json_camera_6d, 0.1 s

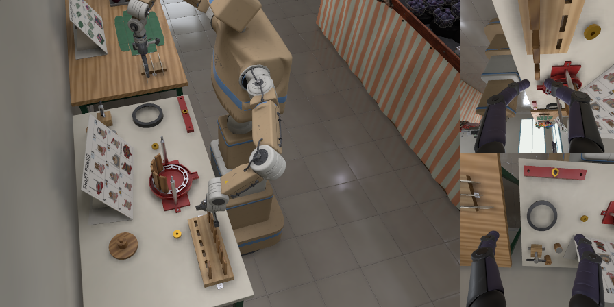R -414 -428 1937, -1 64 77, 29 74 -61, 126, tips 0 -74 146, 0 74 147. L -86 211 1611, -15 18 97, -96 22 -19, 24, tips 0 20 146, 0 -20 146. Base. Camera 1537, 1 -64 -77
{"right": {"position": [-0.414, -0.428, 1.937], "rotation": [0.956, -0.219, 0.194, 0.292, 0.740, -0.606], "gripper": 0.126, "thumb": [0.000, -0.074, 0.146], "index": [0.000, 0.074, 0.147]}, "left": {"position": [-0.086, 0.211, 1.611], "rotation": [0.244, 0.960, -0.139, -0.958, 0.215, -0.191], "gripper": 0.024, "thumb": [0.000, 0.020, 0.146], "index": [0.000, -0.020, 0.146]}, "base": [0.000, 0.000, 0.000]}

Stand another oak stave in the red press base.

{"right": {"position": [-0.414, -0.428, 1.937], "rotation": [0.956, -0.219, 0.193, 0.292, 0.739, -0.607], "gripper": 0.126, "thumb": [0.000, -0.074, 0.146], "index": [0.000, 0.074, 0.147]}, "left": {"position": [-0.086, 0.215, 1.616], "rotation": [0.244, 0.960, -0.139, -0.958, 0.216, -0.191], "gripper": 0.024, "thumb": [0.000, 0.020, 0.146], "index": [0.000, -0.020, 0.146]}, "base": [0.000, 0.000, 0.000]}
